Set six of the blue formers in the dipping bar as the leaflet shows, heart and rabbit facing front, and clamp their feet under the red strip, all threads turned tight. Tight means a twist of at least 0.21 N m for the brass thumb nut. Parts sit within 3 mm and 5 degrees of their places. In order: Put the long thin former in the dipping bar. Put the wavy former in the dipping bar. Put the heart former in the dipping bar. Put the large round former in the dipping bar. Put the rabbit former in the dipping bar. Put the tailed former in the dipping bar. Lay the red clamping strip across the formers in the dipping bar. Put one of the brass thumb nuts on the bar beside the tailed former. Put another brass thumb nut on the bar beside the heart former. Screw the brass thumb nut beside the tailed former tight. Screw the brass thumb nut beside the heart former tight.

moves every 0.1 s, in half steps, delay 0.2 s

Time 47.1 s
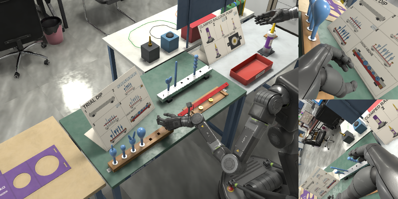C545 R653718618412519457466538586096t515488623i521606624m504606625r487607622l472604602e755760617 L511820532448540576583501556028t515475625i524433626m506432626r490459565l479461559e593803443

L462502405e527472453
L462502408e534486465
L462502405501498502500e533486471
L462502405
L463502406503498500500
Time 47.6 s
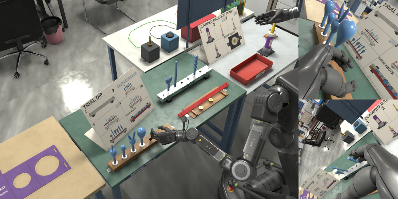C545 R653718617412519457466538586096t515488623i521606624m504606625r487607622l472604602e755760617 L502821509448538576582500557028t515475625i524433626m506432626r490459565l479461559e601799432

L463502409503498500500
L467502421
L474500439501500502500
L485498466501500502500
hold
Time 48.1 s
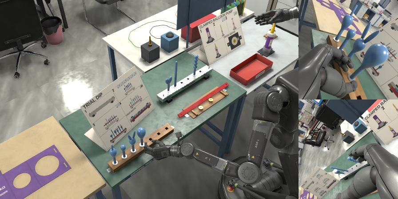C545 R653718617412519457466537586096t515488623i521606624m504606625r487607622l472604602e755760617 L494822487447536576582500557028t515475625i524433626m506432626r490459565l479461559e605793426

hold
hold
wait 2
L501500504
L501500507
L501500507
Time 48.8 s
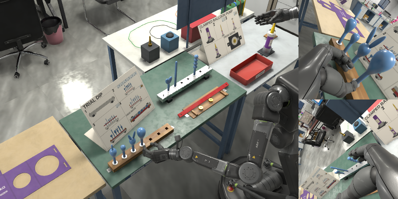C545 R653718617412519457466538586096t515488623i521606624m504606625r487607622l472604602e755760617 L492822484446536577582500557028t515475625i524433626m506432626r490459565l479461559e605792425

hold
hold
L499498506
L486502521
L473506537
L465508543
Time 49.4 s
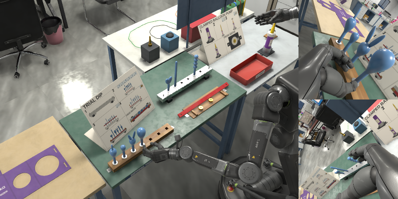C545 R653718617412519457466538586096t515488623i521606624m504606625r487607622l472604602e755760617 L492822485446536576582500557028t515475625i524433626m506432626r490459565l479461559e605793425

L470506539
L475502533
L481500528
L489498519
hold
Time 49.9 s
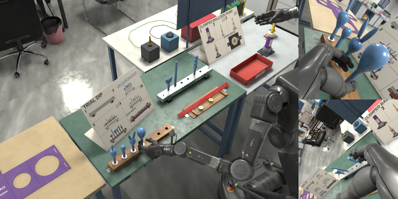C545 R653718617412519457467538586096t515488623i521606624m504606625r487607622l472604602e755760617 L486824493446535577582500557028t515475625i524433626m506432626r490459565l479461559e598796432

hold
Lt500496500i500504500m500504500
Lt500494500i500506500m500506500
Lt500494500i500506500m500507500
Lt500495500i500506500m500507499
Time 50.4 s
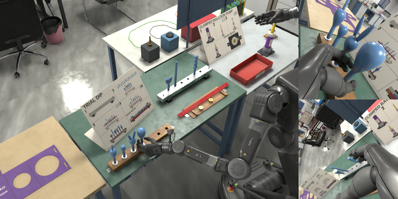C545 R653718617412519457466538586096t515488623i521606624m504606625r487607622l472604602e755760617 L484824495446536576582500557024t515473625i524435626m506434626r490459565l479461559e596797433

Lt500495500i500506500m500507499
Lt500495500i500507500m500501500
Lt500499500
Lt501491497i499505498m500504498
Lt502484494i498508496m500508496r500500497l500500497
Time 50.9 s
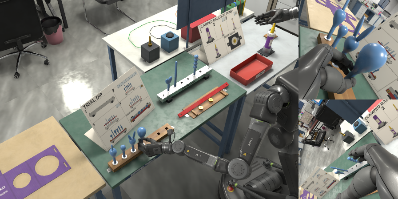C545 R653718617412519457466538586096t515488623i521606624m504606625r487607622l472604602e755760617 L484824495446536576582500557011t515467625i524442627m506440626r490459565l479461559e596797433

Lt503478491i497510495m500510495
L500496503r500500497l501500497
L501486502t502480493i498511496m499510496r500500497l501499498
L501472502l501499498
L501462502r500500497l500500498
